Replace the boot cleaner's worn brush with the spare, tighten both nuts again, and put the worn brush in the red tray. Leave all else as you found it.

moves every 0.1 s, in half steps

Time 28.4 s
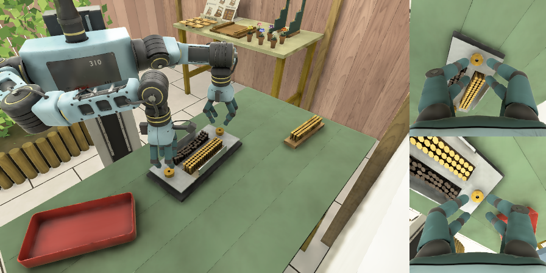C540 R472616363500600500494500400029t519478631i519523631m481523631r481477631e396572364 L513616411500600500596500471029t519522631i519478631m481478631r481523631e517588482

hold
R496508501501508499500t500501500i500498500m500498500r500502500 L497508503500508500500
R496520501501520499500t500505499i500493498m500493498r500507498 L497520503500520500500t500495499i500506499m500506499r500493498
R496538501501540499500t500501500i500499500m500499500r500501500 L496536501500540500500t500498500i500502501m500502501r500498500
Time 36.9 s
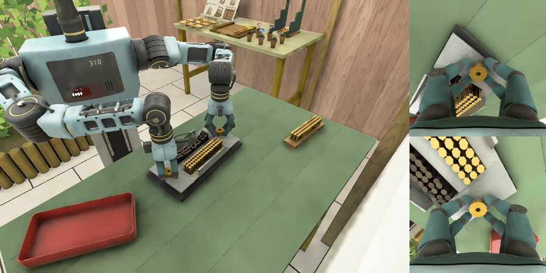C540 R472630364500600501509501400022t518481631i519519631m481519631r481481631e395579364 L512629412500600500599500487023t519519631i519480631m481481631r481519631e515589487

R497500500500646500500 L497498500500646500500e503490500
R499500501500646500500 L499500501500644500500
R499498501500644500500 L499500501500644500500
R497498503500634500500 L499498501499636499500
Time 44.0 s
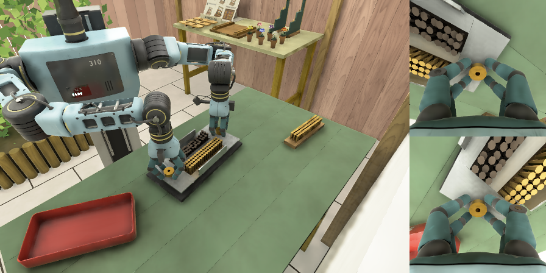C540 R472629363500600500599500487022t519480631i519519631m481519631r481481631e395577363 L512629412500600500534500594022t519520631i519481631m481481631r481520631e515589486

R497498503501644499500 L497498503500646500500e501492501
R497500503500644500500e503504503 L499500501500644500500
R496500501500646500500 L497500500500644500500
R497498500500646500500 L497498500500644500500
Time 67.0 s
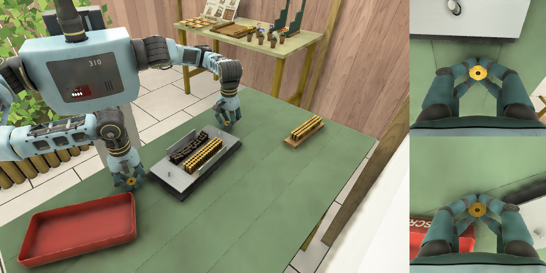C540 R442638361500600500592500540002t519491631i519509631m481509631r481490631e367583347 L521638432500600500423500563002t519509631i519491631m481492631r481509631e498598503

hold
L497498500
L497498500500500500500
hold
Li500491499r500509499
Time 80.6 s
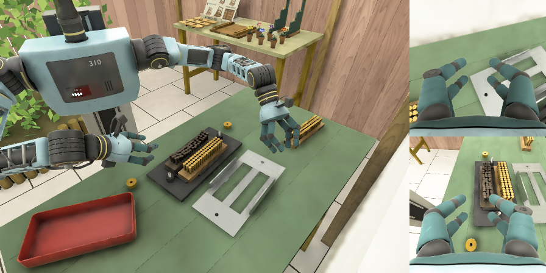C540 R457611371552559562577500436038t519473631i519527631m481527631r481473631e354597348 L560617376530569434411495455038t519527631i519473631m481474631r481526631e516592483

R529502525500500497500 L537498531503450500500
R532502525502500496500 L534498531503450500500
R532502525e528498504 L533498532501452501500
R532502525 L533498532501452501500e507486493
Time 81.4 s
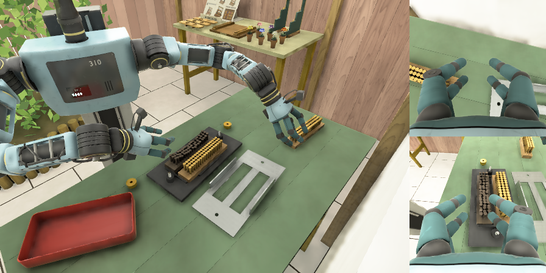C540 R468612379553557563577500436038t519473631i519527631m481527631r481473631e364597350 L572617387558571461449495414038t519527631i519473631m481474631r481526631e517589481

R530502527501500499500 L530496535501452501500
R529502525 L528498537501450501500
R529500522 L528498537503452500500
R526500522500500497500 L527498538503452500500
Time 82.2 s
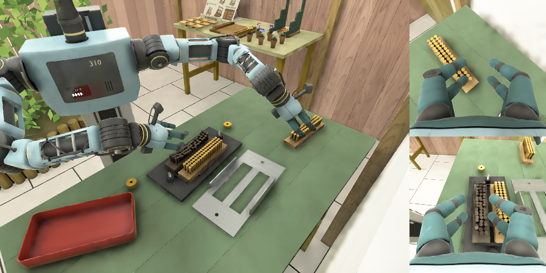C540 R478613386553555564577500436038t519473631i519527631m481527631r481473631e373597353 L583618400568573498501496400038t519527631i519473631m481474631r481526631e521579475

R515500513e518500508 L524496538503456500500e502550463
R516500515501500499500e519496509 L521496535501456501500e501562453
R516500515 L520498533501454501500e498562450
R512500513 L518498535501454501500e497560443
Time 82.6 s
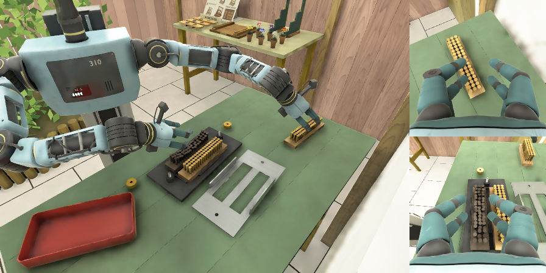C540 R481614388554555564577500436038t519473631i519527631m481527631r481473631e375597354 L587617407565574516527497404038t519527631i519473631m481474631r481526631e522587469

R511500512 L520500536504452502500e495554439
R509500510 L521500538504452502500e496544436
R508500509 L521500538503454500500e494536437
R507498507 L521498535503458500500e494526440
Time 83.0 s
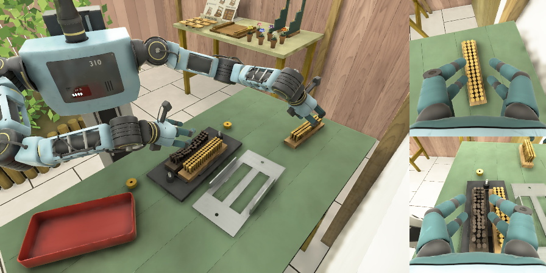C540 R483614389554555564577500436038t519473631i519527631m481527631r481473631e377597355 L591617413558574534552499414038t519527631i519473631m481474631r481526631e521595459

R504498507 L516500529503466500500e495518450
L510500520501476501500e497510462
L504500513500486500500
R499498501
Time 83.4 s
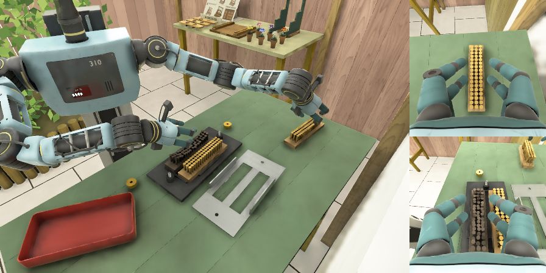C540 R484614390554555564577500436038t519473631i519527631m481527631r481473631e378596356 L593618416552575542563499422038t519527631i519473631m481474631r481526631e521597453

hold
hold
hold
R500508503 L497506503
R503518506501500499500 L500516506501500501500
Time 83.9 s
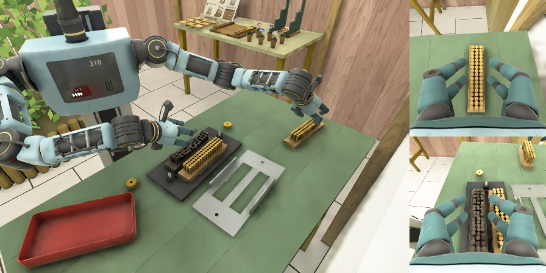C540 R484614390554555564577500436038t519473631i519527631m481527631r481473631e378597356 L593618417552574542563499423038t519527631i519473631m481474631r481526631e520597453

R507528510 L501528510e493516495
R508536512 L505536512e492520494
R509540513 L505540512e490524495
R509540513 L505540512501498499500
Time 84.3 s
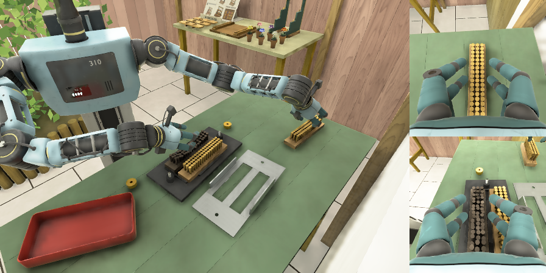C540 R486619392554554565577500436038t519473631i519527631m481527631r481473631e379599358 L594624418551575543564500423038t519527631i519473631m481474631r481526631e519600453

R507536513 L505534509
R505528512 L505528509
R502518509
hold
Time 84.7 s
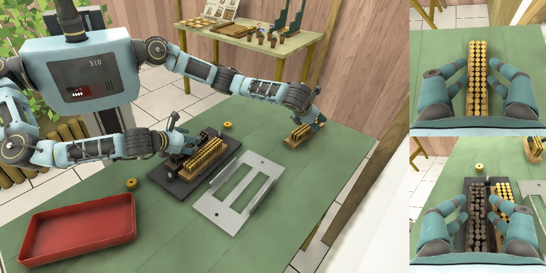C540 R487624393554554565577500436038t519473631i519527631m481527631r481473631e381601360 L596629419551574543564500423038t519527631i519473631m481474631r481526631e518602453

L497500503
hold
hold
Rm500493500r500508500
Rm500487499r500513499
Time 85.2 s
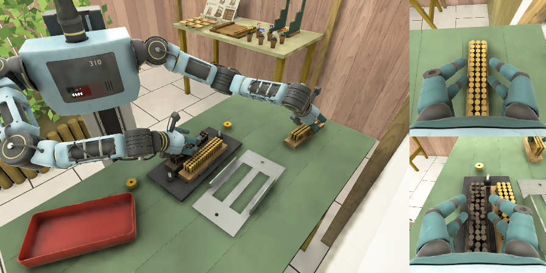C540 R487625393554554565577500436038t519473631i519527631m481526631r481474631e381602360 L596629419551574543564500423038t519527631i519473631m481474631r481526631e518602453

Rm500482495r500518495
Rm500482494r500518494
Rm500482494r500518494
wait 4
Lm500510501r500490501
Lm500518495r500482495
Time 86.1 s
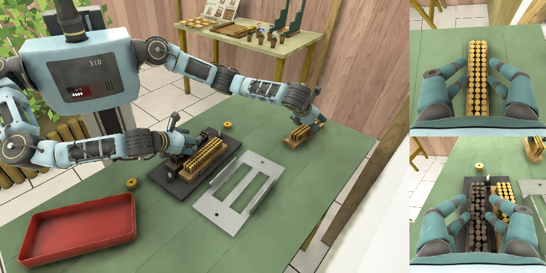C540 R487625393554554565577500436038t519473631i519527631m481522631r481478631e381602360 L596629419551574543564500423038t519527631i519473631m481475631r481525631e518602453

Lm500518495r500482495
Lm500518494r500482494
Lm500518494r500482494
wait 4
R496488501 L496486501
R496474501 L496472501e499500490
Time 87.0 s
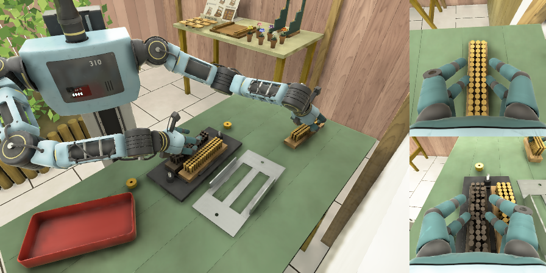C540 R487625393554554565577500436038t519473631i519527631m481522631r481478631e381602360 L596629419551574543564500423038t519527631i519473631m481478631r481522631e518602453

R496456501 L496448501
R494444500 L494430500500502500500
R490436495499502499500 L483420496500512500500
R482434487499504499500 L469420493500524500500
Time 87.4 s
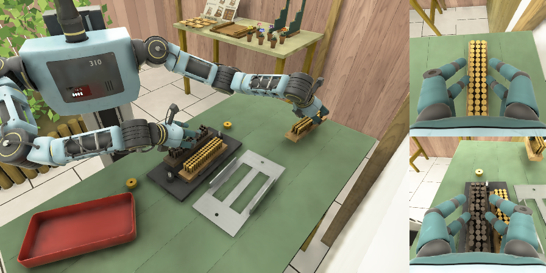C540 R487617393554554564576500436038t519473631i519527631m481522631r481478631e381598358 L595619419552574542562500422038t519527631i519473631m481478631r481522631e519600452

R460450463500510500500 L455438490500534500500
R437468441500516500500e431492460 L445458488500542500500
R418486420500522500500 L440478485500546500500
R409494413500524500500 L438488483500548500500e486516559
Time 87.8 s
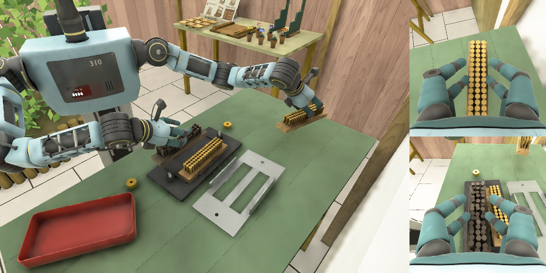C540 R479611384560554559571500429038t519473631i519527631m481522631r481478631e371597352 L588611416560574529544500410038t519527631i519473631m481478631r481522631e519601461

R405498408500524500500 L438496483501548501500e482520554
R405500408500524500500 L440498485501548501500e478524547
R403502407500524500500 L440500485501548501500e476528541
R403502407501524501500 L440498485500548500500e473530536
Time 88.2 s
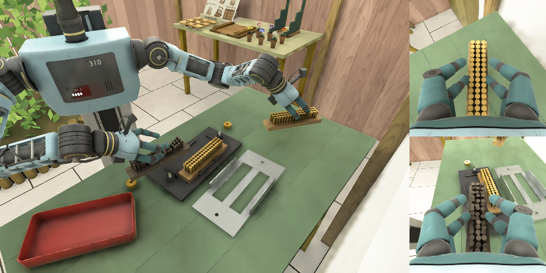C540 R464610369568554550560499420038t519473631i519527631m481522631r481478631e352598348 L578611413566574512517501401038t519527631i519473631m481478631r481522631e515605469

R405500405501524501500 L440498485500548500500e472532534
R405502405501524501500 L441498486500548500500e470530530
R405502405500526500500 L441498486501548501500e471530527
R403500407500526500500 L441498486501548501500e469528526
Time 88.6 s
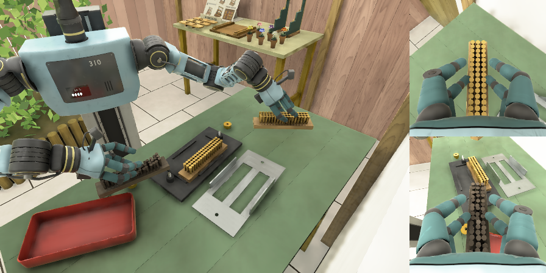C540 R448611353574554540548500412038t519473631i519527631m481522631r481478631e335598348 L569611410567574493489501401038t519527631i519473631m481478631r481522631e510610475

R403500407500526500500 L441498486500548500500e469526523
R405500408500524500500 L441498486499546501500e469524523
R408502408500524500500 L441498486499546501500
R412502413500524500500 L441498486500548500500
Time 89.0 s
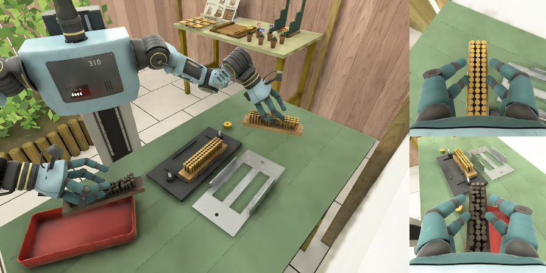C540 R433611337579554529534500406038t519473631i519527631m481522631r481478631e321596352 L559611407562574475462500407038t519527631i519473631m481478631r481522631e504615479

R424510426500520500500 L440498488500548500500
R437518441499516501500 L438498486500548500500
R460528463499510501500 L440498488501548501500
R478528479 L440498488501548501500
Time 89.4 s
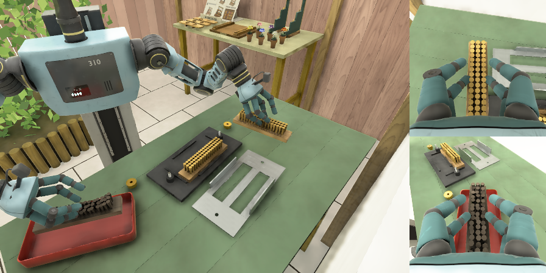C540 R422613326582554521525500403038t519473631i519527631m481522631r481478631e314595355 L549611404553574459438501421038t519527631i519473631m481478631r481522631e499619481

R492522494 L440500488501548501500e480510513
R497510500500502500500 L438500486499548501500e481510515
L437498487499548501500
L437498487499548501500
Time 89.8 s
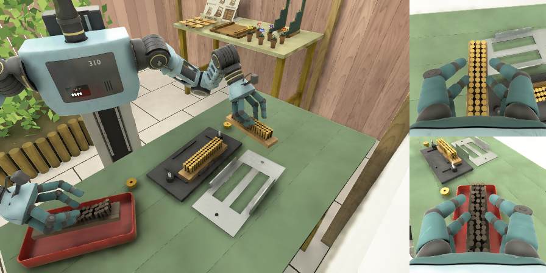C540 R421616325582554520524500403038t519473631i519527631m481522631r481478631e313596356 L538611401539575446419501441038t519527631i519473631m481478631r481522631e496621484

L437498490500548500500
L437498490500548500500
L435500489501548501500
L435498489501548501500
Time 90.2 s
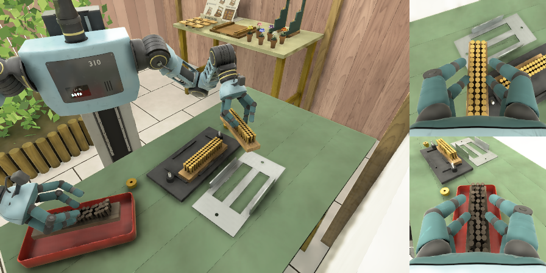C540 R421616325582554520523500403038t519473631i519527631m481522631r481478631e313596356 L528611399523575438406501466038t519527631i519473631m481478631r481522631e493622485

L434498490500548503500
L434498490499548501500
L433498489499548501500
L433498489500548500500
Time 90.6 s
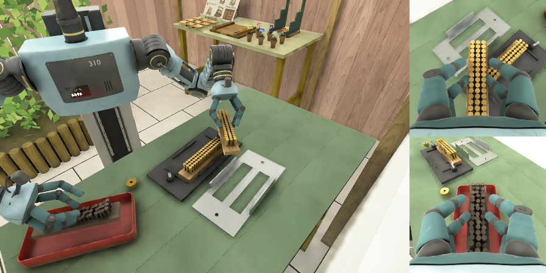C540 R421616325582554520523500403038t519473631i519527631m481522631r481478631e313596356 L516611396505575434400500493038t519527631i519473631m481478631r481522631e493623484

L433498489500548500500
L433500489501550501500
L434500490501550501500
L434498490501548501500
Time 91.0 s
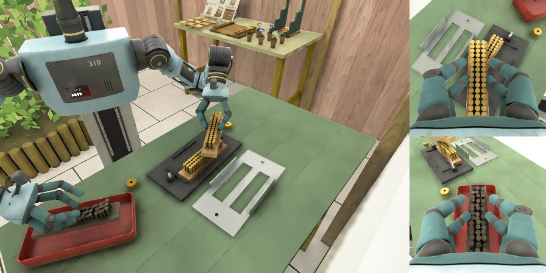C540 R421616325582554520523500403038t519473631i519527631m481522631r481478631e313596356 L505611394486575435402500521038t519527631i519473631m481478631r481522631e495622483

L434498490499548501500
L433498489499548501500
L433500489499548501500
L434506490500548500500
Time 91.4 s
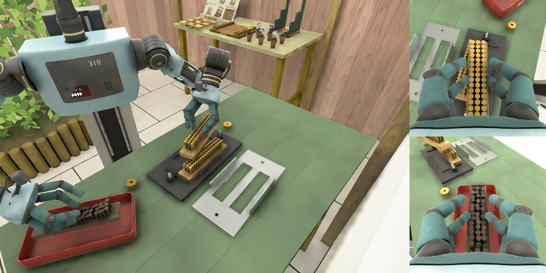C540 R421616325582554520523500403038t519473631i519527631m481522631r481478631e313596356 L493611392469575441412500547038t519527631i519473631m481478631r481522631e498621481

L444524492500540500500
L456542494501532501500
L473548497
L486542499
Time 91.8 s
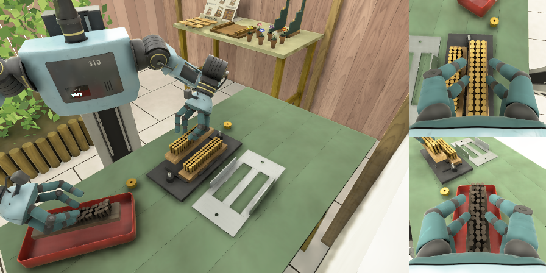C540 R421616325582554520523500403038t519473631i519527631m481522631r481478631e313596356 L485617391458575449423500563038t519527631i519473631m481478631r481522631e499620480

L494528503
hold
hold
hold
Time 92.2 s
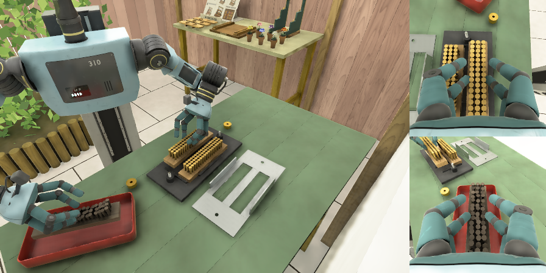C540 R421616325582554520523500403038t519473631i519527631m481522631r481478631e313596356 L484620391457575449423499564038t519527631i519473631m481478631r481522631e497621481

hold
L499498501
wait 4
R500504503 L499498501500502497500
R497508503 L499500499
R497516503500498500500 L499500499502502496500
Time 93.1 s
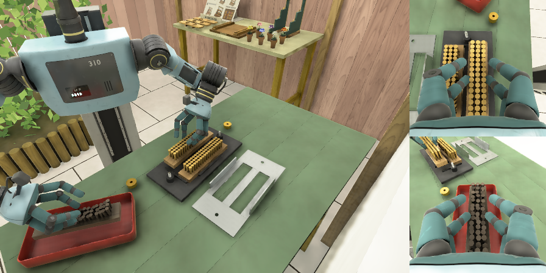C540 R421617325582554520523500403038t519473631i519527631m481522631r481478631e313597356 L484620391457575450424500565038t519527631i519473631m481478631r481522631e497621481

R494522503 L499502499502500496500
R494528505 L500506500
R494532505499498501500 L500510500
R493532504 L499512501
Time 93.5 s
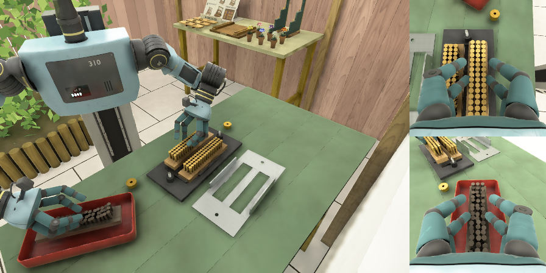C540 R421622325582554521525500403038t519473631i519527631m481522631r481478631e313598357 L484622390459576451424501565038t519527631i519473631m481478631r481522631e498621481

R494528503 L499512501
R496522504500498500500 L499512501
R497518503 L499510501
R497516503 L497506500
